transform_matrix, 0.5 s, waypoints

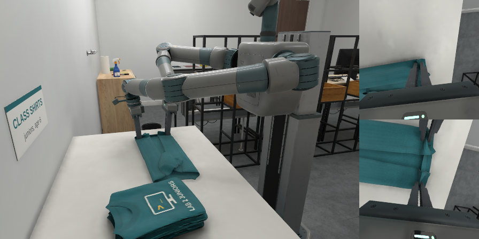R 443 -234 18, 9 0 -100, 5 -100 0, 6. L 594 -225 19, -9 0 -100, 5 -100 0, 9. Base. Camera 680 928 489, -24 -92 -32, -97 25 0
right matrix: 0.995 0.052 0.086 0.443 0.053 -0.999 0.001 -0.234 0.086 0.004 -0.996 0.018; gripper: 0.006
left matrix: 0.994 0.053 -0.091 0.594 0.053 -0.999 -0.004 -0.225 -0.091 -0.001 -0.996 0.019; gripper: 0.009
base: 0.000 0.000 0.000

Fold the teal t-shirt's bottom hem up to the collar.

right matrix: 0.995 0.053 0.084 0.442 0.055 -0.998 -0.025 -0.225 0.082 0.030 -0.996 0.033; gripper: 0.004
left matrix: 0.995 0.053 -0.087 0.593 0.051 -0.998 -0.033 -0.215 -0.089 0.028 -0.996 0.034; gripper: 0.008
